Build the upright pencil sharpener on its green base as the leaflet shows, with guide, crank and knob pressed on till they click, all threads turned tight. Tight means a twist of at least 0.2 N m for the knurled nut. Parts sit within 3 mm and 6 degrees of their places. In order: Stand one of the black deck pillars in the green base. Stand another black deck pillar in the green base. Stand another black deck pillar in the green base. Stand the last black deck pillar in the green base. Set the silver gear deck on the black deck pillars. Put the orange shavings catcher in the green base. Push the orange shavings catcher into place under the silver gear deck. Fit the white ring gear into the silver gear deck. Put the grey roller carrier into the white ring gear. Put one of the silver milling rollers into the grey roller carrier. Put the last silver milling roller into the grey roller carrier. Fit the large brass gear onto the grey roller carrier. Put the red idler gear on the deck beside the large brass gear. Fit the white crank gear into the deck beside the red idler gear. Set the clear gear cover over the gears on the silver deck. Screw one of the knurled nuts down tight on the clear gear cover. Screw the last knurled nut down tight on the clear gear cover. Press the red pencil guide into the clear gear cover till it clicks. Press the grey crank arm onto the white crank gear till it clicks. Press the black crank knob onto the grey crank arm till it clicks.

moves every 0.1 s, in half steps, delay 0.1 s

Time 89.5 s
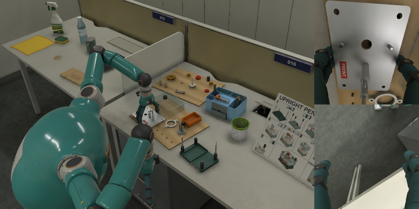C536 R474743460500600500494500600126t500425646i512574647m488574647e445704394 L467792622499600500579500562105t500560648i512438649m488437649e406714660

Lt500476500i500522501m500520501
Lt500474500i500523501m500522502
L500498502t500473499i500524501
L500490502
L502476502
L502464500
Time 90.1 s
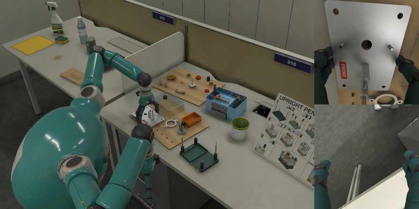C536 R474743461500600500494500600126t500425646i512574647m488574647e445704394 L466792622499600500578501562104t500559647i512439648m488438648e406714660

L500470500
hold
hold
hold
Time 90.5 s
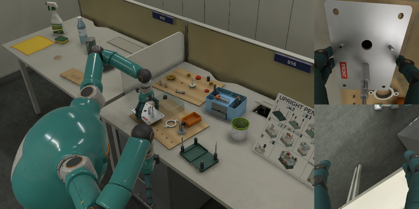C536 R474743460500600500494500600126t500425646i512574647m488574647e445704394 L466786622499600500579501562104t500559646i512439648m488439648e404714660

L500470498
L500436498
L502410500
L506400494
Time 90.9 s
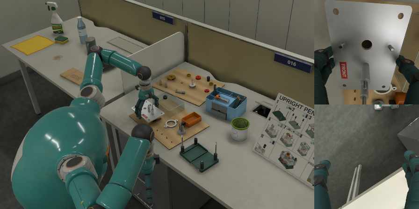C536 R474743461500600500494500600126t500425646i512574647m488574647e445704394 L466782622499600500579501562104t500559646i512439648m488439648e403714660

L525414468
L547438438
L562458421500500500500
L567472415e607458470
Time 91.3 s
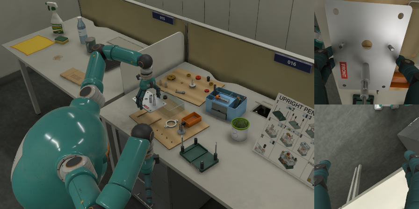C536 R474743461500600500494500600126t500425646i512574647m488574647e445704394 L472762615499600500579501562104t500559646i512439648m488439648e412710659

L567482413
L567484411500502498500
L567488411498502498500
L567490411
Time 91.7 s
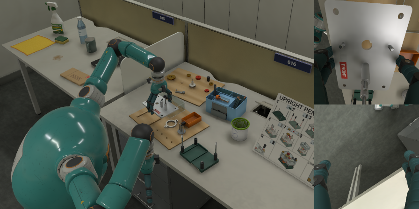C536 R474743461500600499494501600126t500425646i512574647m488574647e445704394 L486758596499600500579500561104t500559646i512439648m488439648e436701650

L567494413498502498500
L569496413e580478428
L569498413e574480424
L567498411
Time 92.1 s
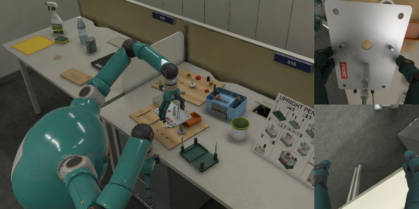C536 R474743461500600499494501600126t500425646i512574647m488574647e445704394 L501757577500600500579500561104t500559646i512439648m488439648e455696636

L567502411498502496500
L567508413
L565514417
L560518423
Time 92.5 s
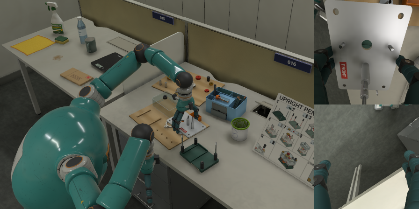C536 R474743461500600500494500600126t500425646i512574647m488574647e445704394 L516757558501600499580500560104t500559646i512439648m488439648e470696618

L547524440
L531526460
L515516483
hold
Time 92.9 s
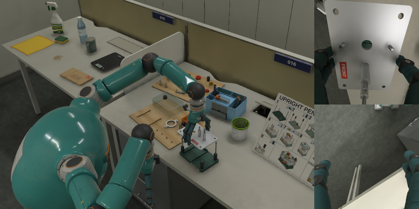C536 R474743460500600500494500600126t500425646i512574647m488574647e445704394 L526763544501600499580500560104t500559646i512439648m488439648e479700603

hold
L500498502500500498500
hold
hold
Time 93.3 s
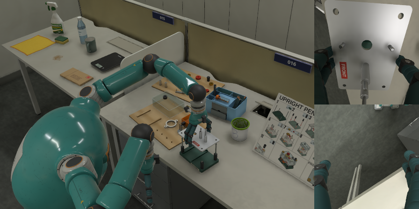C536 R474743461500600500494500600126t500425646i512574647m488574647e445704394 L527763544502600499580499560104t500559646i512439648m488439648e479700602

L500498500
L500500498
L500502498
L500502500
L500502500
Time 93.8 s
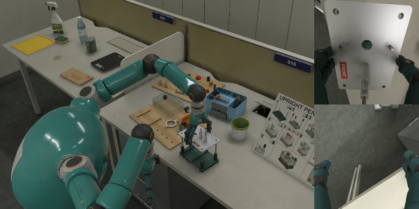C536 R474743460500600500494500600126t500425646i512574647m488574647e445704394 L527764544502600499580499560104t500559646i512439648m488439648e479700602

L500502500
L500502500
L500502500
L500504500
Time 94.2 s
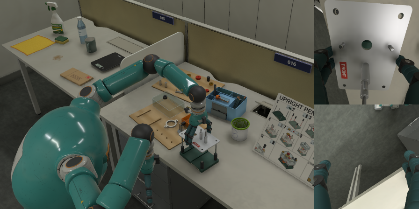C536 R474743460500600500494500600126t500425646i512574647m488574647e445704394 L527765544502600499580499560104t500559646i512439648m488439648e479701602

L500504500
L498504500
L498502500
L500500500
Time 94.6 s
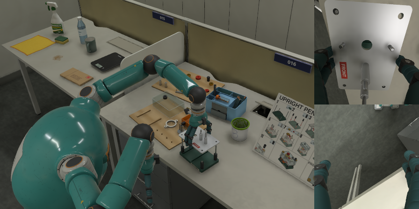C536 R474743460500600500494500600126t500425646i512574647m488574647e445704394 L527766544502600499580499560104t500559646i512439648m488439648e479701602

hold
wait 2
L500518500e500500498
L500538500
L498546500
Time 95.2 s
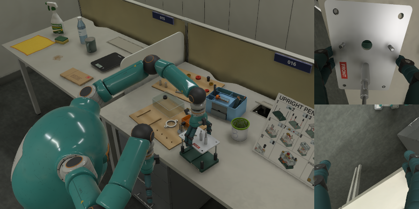C536 R474743460500600500494500600126t500425646i512574647m488574647e445704394 L527768544502600499580499560104t500559646i512439648m488439648e479702602

L500546500
L500546500
L498544500
L500532500
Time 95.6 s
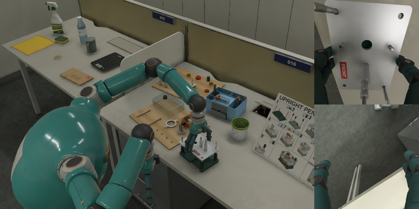C536 R474743461500600500494500600126t500425646i512574647m488574647e445704394 L527778544502600499580499560104t500559646i512439648m488439648e481706602

L500518500
L500506500
hold
hold
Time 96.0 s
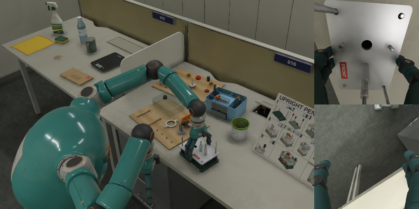C536 R474743461500600500494500600126t500425646i512574647m488574647e445704394 L527783544502600499580499560104t500559646i512439648m488439648e482708602

L500500500t500486501i500512501m500510501
Lt500499500i500500501m500500501
Lt500501500i500499500m500498500
Lt500502500i500498500m500498500
Lt500503500i500497500m500497500
Lt500508500i500494500m500494500
Lt500508500m500494500
